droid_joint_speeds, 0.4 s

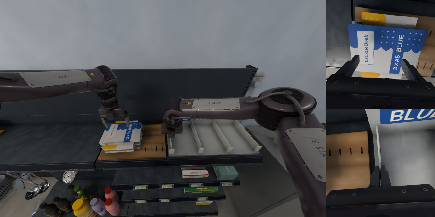R joints 105 20 -113 91 -63 -10 -19, 593 -65 1088, 42 0 -91, 0 -100 0, 2. L joints 124 25 -133 77 -71 35 -43, 585 225 1178, 0 0 -100, 2 -100 0, 100. Torso joints 867. Base. Camera 146 -3 1595, 81 -4 -58, -4 -100 0

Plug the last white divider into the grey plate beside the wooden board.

[-0.02, -0.01, 0.00, -0.01, 0.00, -0.02, 0.02, 0.85, 0.00, -0.01, 0.00, -0.01, 0.00, 0.00, 0.00, 0.09, 0.000, 0.000, 0.000, 0.000]
